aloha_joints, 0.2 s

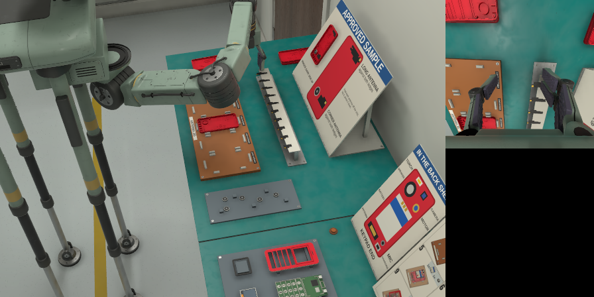R joints 40 104 -78 110 -72 97 -20, 654 133 69, 0 -1 -100, 100 4 0, 82. Torso joints 550. Base. Camera 366 -1396 1203, 9 71 -70, 98 -17 -5
[0.696, 1.820, -1.357, 1.917, -1.264, 1.686, -0.344, 0.68, 0.550, 0.000, 0.000, 0.000]

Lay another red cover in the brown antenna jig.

[0.617, 1.808, -1.369, 1.839, -1.289, 1.702, -0.520, 0.68, 0.550, 0.000, 0.000, 0.000]
